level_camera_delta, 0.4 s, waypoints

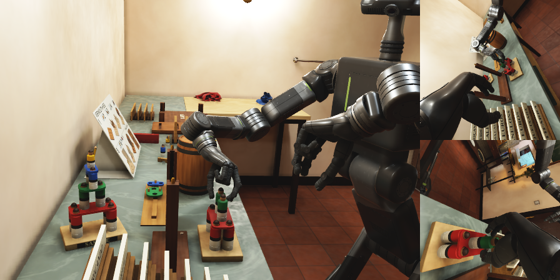R 55 457 1010, -10 87 -49, 92 -11 -38, 39, tips 15 20 124, 24 73 126, 6 74 126, -10 39 65, -22 40 59. L 204 260 683, -36 93 -3, 37 11 -92, 42, tips 15 -18 125, 24 -75 125, 6 -76 126, -10 -40 66, -21 -40 59. Base. Camera 602, 1 28 96, 100 -5 0

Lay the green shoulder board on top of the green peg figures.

R536397588504539496501t500500500i500500500m500500500r500501501l501499501 L500500500500500500501t500501500m500500500r500500500l500500500 B500500500
